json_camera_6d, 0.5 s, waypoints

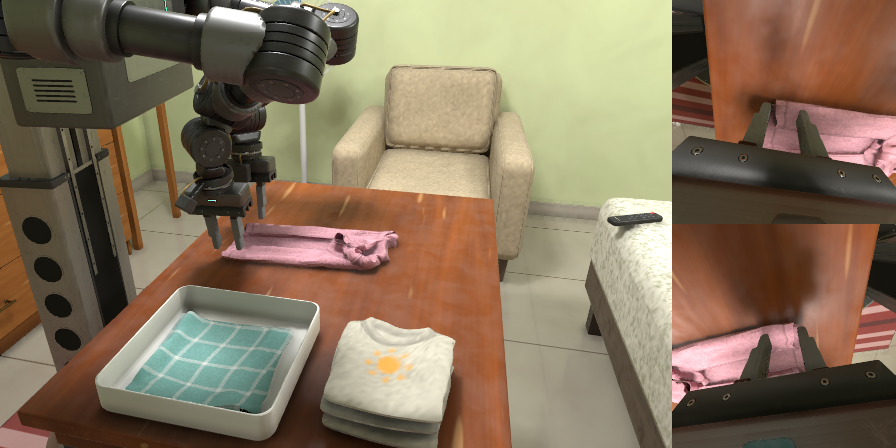R -208 35 1006, 7 84 54, -98 -5 21, 35. L -183 -25 1127, 3 95 32, 98 3 -20, 35. Camera 510, 0 -90 -44
{"right": {"position": [-0.208, 0.035, 1.006], "rotation": [-0.199, 0.539, -0.819, -0.977, -0.046, 0.207], "gripper": 0.035}, "left": {"position": [-0.183, -0.025, 1.127], "rotation": [0.204, -0.316, 0.927, 0.979, 0.034, -0.203], "gripper": 0.035}}

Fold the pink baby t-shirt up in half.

{"right": {"position": [-0.212, 0.049, 1.023], "rotation": [-0.218, 0.533, -0.817, -0.972, -0.042, 0.231], "gripper": 0.035}, "left": {"position": [-0.187, -0.002, 1.130], "rotation": [0.219, -0.315, 0.924, 0.974, 0.022, -0.224], "gripper": 0.035}}
